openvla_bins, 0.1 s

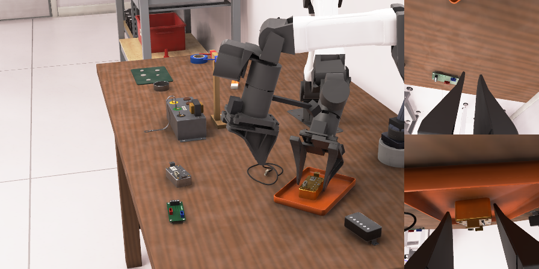R 242 106 1481, -32 91 -26, 90 21 -38, 56. L 118 46 1341, -24 91 33, 21 38 -90, 18. Camera 706, -3 -92 -39

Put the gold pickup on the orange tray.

128 127 129 129 128 128 189 128 128 128 128 128 128 63
